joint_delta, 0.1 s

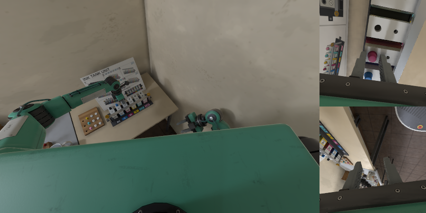R joints -21 24 -4 130 -120 87 -101, 316 -160 184, 4 67 -74, -82 -40 -41, 44. L joints 55 38 -81 82 64 -74 -16, 601 240 105, 0 0 -100, -88 -47 0, 26. Torso joints 852. Base. Head -6 61. Camera 120 -7 826, 49 -5 -87, -11 -99 0

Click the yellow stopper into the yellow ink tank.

L505506503512503491504500 B500500500 E500500
